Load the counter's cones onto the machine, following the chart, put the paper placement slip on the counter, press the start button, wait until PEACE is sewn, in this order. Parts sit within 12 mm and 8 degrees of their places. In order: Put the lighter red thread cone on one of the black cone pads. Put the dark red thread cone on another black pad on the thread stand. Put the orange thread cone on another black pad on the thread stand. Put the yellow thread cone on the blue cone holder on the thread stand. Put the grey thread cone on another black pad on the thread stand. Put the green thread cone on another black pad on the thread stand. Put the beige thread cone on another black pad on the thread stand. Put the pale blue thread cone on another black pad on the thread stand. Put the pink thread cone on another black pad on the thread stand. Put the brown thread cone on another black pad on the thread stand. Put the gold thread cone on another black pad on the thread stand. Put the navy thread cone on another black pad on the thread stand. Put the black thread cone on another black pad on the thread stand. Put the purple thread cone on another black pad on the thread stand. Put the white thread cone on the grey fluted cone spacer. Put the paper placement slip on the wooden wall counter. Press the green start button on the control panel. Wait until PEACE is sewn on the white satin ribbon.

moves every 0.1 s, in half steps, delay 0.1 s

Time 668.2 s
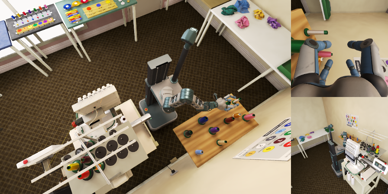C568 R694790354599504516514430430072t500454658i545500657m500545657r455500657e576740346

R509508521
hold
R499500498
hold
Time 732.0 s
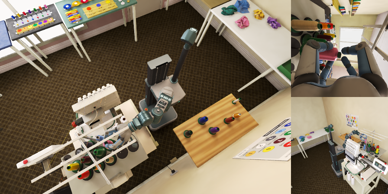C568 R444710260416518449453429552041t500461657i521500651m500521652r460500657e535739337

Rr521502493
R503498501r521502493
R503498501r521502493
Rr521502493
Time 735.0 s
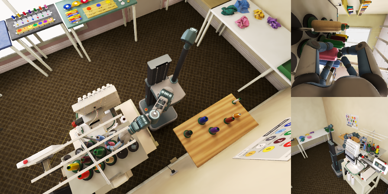C568 R442731259417526450448430549041t500461657i521500651m500521652r460500657e536738344

Rt500496500i506500501m500506501r495500500
Rt500490500i520500504m500520504r489500500
Rt500489500i522500505m500522504r488500500
Rt500495500i519500505m500519504r494500500
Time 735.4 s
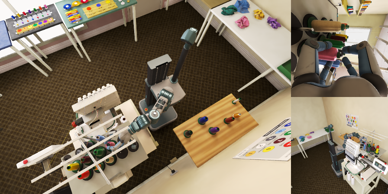C568 R442731259417526450448430549053t500455657i527500652m500528653r454500657e536738344

Rt500501500i512500503m500512502r501500500
Rr504500500
Ri504500501
hold
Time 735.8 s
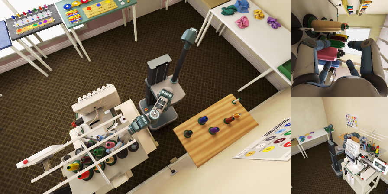C568 R442731259417526450448430549077t500451657i547500657m500547657r450500657e536738344

hold
Rm500501501
hold
R498500501
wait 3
R502488499
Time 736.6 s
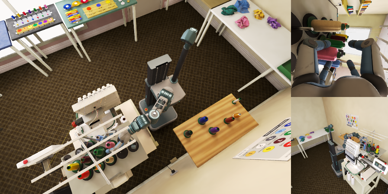C568 R442731259417526450448430549078t500452657i548500658m500549658r451500657e536738344

R502472499498500501500
R507450503496500505500
R513436506495498508500
R538450507499490503500
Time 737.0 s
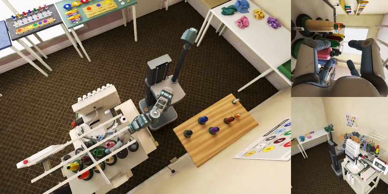C568 R443723260417523449450430550078t500452657i548500658m500549658r451500657e536738342

R562476507506482494500
R592488510510472486500
R612490511512466482500e517494551
R625492512515460483500
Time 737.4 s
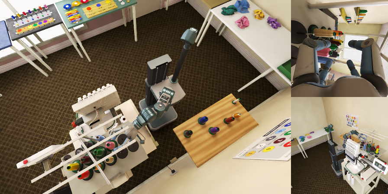C568 R458718261427530438439431539078t500452657i548500658m500549658r451500657e539737347

R629496512516456485500
R634500511516454487500
R634502511516454487500
R632506510515452490500
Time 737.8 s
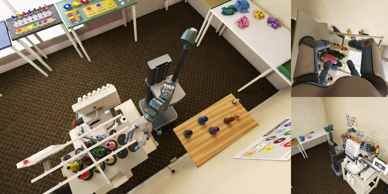C568 R486717263452543423425434510078t500452657i548500658m500549658r451500657e542737359

R631508508515452493500i499500500m500499500
R631514508513452494500t500504500i494500499m500493499r506500500
R633516507511452495500t500500501i499500500m500499500r500500501
R633520507508452497500t500501500r501500500
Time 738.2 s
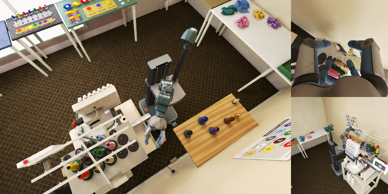C568 R515720265481552417425438479073t500453657i546500657m500546657r453500657e539737366

R632524505506452498500t500499500
R632528505505452497500
R632532505503454498500
R631534508502456499500
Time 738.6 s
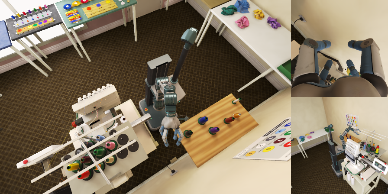C568 R542725266509555417436440453075t500453658i547500658m500547658r453500657e531738371

R634536508499456498500
R634540511499458498500
R631542515498460497500
R636544515497462495500
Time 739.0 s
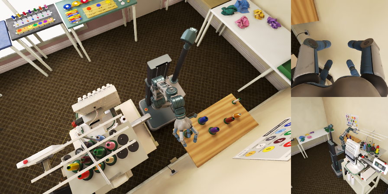C568 R569732268533555423452439436075t500453658i547500658m500547658r453500657e525738372

R632546517494466494500
R628548522494468494500
R628550524493470493500
R626552526493472493500
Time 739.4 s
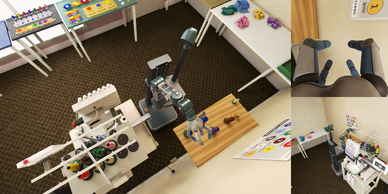C568 R597742272551551431466438429075t500453658i547500658m500547658r453500657e524738370

R624552529492474491500
R623554532492476491500
R621554536491478489500
R619554540492478488500
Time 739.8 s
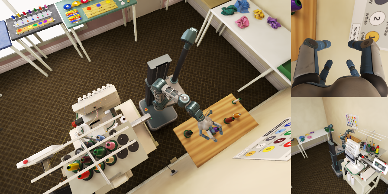C568 R623752278566544439475436428075t500453658i547500658m500547658r453500657e526738365

R618556545492480488500
R615558549491482487500
R614558555491482487500
R609558558490482485500
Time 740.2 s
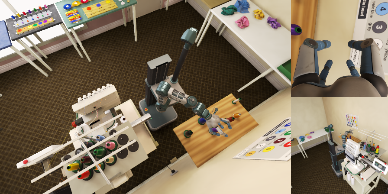C568 R648764288577534446480433428075t500453658i547500658m500547658r453500657e533737359

R607558562490484485500
R603560567492484484500
R602558570492484484500
R599558572492484484500e599520491
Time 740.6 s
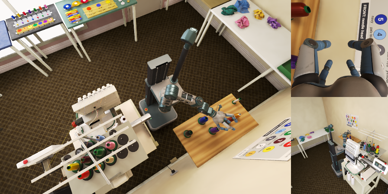C568 R670776301586522454480431430075t500453658i547500658m500547658r453500657e548736352

R594558572491484482500
R578554566494484483500
R572544556495486484500
R554534539495490489500
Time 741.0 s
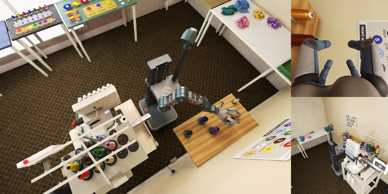C568 R689787316593509464480430432075t500453658i547500658m500547658r453500657e568741351

R531522530497494492500
R514510515
R506504506499498498500
hold
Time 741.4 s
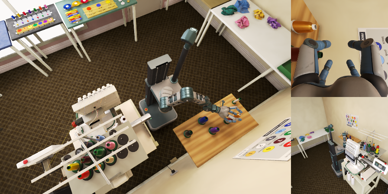C568 R696791321594504467479430432075t500453658i547500658m500547658r453500657e579745352

hold
hold
hold
R495514496
R494528494
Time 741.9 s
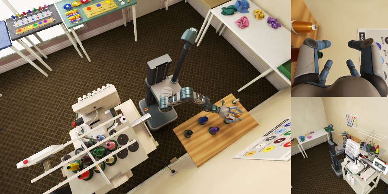C568 R696791321595503467479429432075t500453658i547500658m500547658r453500657e579745352

R494542494
R495548496
R496546498
R498540501
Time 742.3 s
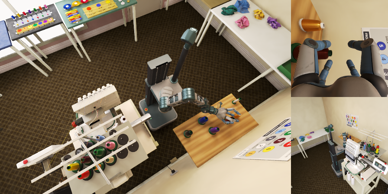C568 R694800320594503467479429432075t500453658i547500658m500547658r453500657e582747351

R499528503
R501518502501502502500
R499508498
R500504500500500500500
